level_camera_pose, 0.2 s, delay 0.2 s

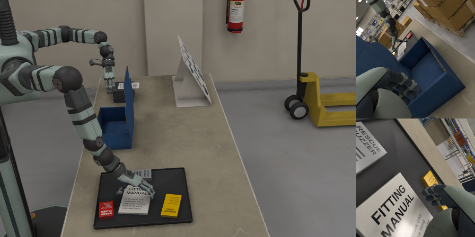R -171 957 1081, 2 100 -8, 100 -3 -7, 81, tips 13 -26 94, 18 104 94, 3 105 96, -11 105 93. L -359 834 1731, 2 99 -13, -22 14 97, 40, tips 13 -13 104, 18 -66 105, 4 -65 105, -11 -66 103. Base. Camera 975, -1 50 86, 100 1 0
R457739520502600492600497493081t500500500i500500500m500500500r500500500 L410709683502599487478514597040t500500500i500500500m500500500r500500500 B500500500

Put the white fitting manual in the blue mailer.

R457741520 Lt500499500i500501500
